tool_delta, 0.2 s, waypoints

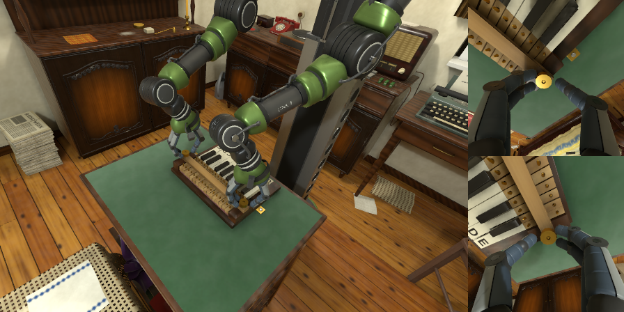R -99 543 621, 1 100 0, -90 1 -44, 29, tips 0 -23 146, 12 23 147, -12 23 147. L 93 543 427, 0 100 -1, 99 0 -13, 30, tips 0 23 145, 12 -23 146, -12 -23 147. Base. Camera 1397, 7 66 75, 99 -11 0

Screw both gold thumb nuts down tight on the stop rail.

R498500499501499432501t500500500i500501500m500499500 L502500500499501432501t500500500i500500500m500500500 B500500500
